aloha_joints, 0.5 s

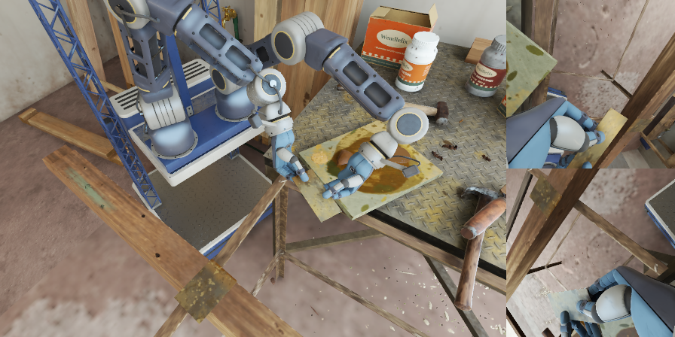R joints 16 12 41 119 -70 33 -110, 711 -50 153, 98 -2 -20, -20 -24 -95, 0, tips 13 33 104, 16 44 106, 3 41 105, -10 38 102. L joints 2 48 1 64 50 90 72, 770 -35 139, -17 -98 1, 12 -1 99, 0, tips 13 -33 105, 17 -42 105, 3 -42 104, -11 -40 103. Torso joints 369. Camera 981 -374 679, -53 38 -76, 64 77 -6
[0.031, 0.829, 0.010, 1.115, 0.878, 1.566, 1.255, 0.00, 0.013, -0.033, 0.105, 0.017, -0.042, 0.105, 0.003, -0.042, 0.104, -0.011, -0.040, 0.103, 0.286, 0.213, 0.716, 2.082, -1.225, 0.576, -1.915, 0.00, 0.013, 0.033, 0.104, 0.016, 0.044, 0.106, 0.003, 0.041, 0.105, -0.010, 0.038, 0.102, 0.369]

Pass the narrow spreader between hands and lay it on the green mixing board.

[0.063, 0.846, 0.000, 1.076, 0.853, 1.606, 1.237, 0.00, 0.014, -0.052, 0.097, 0.017, -0.034, 0.102, 0.003, -0.040, 0.103, -0.010, -0.037, 0.101, 0.274, 0.174, 0.718, 2.119, -1.226, 0.601, -1.900, 0.57, 0.013, 0.009, 0.104, 0.017, 0.068, 0.106, 0.003, 0.068, 0.105, -0.011, 0.068, 0.102, 0.369]
